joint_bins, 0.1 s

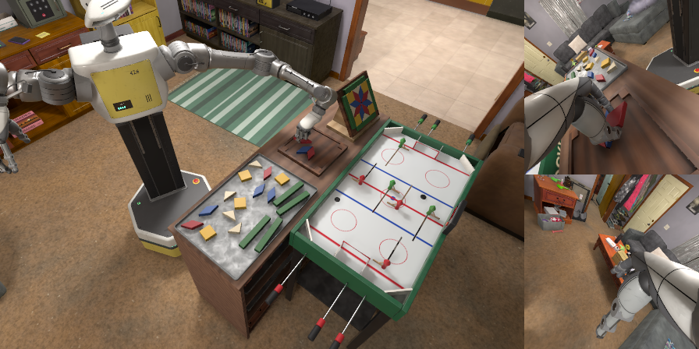R joints 90 115 -55 134 -85 89 -113, 376 -367 437, 0 0 -100, 91 -42 0, 104, tips 9 -10 133, 25 112 135, 7 113 135, -11 113 131. L joints 0 73 3 72 112 -91 -95, 406 669 64, 1 -3 -100, -24 97 -4, 18, tips 15 -27 134, 16 -74 135, 7 -48 69, -11 -45 61. Torso joints 747. Base. Camera 1293 -21 1129, -56 30 -77, 46 89 0

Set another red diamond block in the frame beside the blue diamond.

128 128 128 128 128 128 128 255 128 128 128 128 128 128 128 128 128 128 128 128 129 127 128 126 127 128 126 8 128 128 128 128 128 128 128 128 128 128 128 128 128 128 128 128
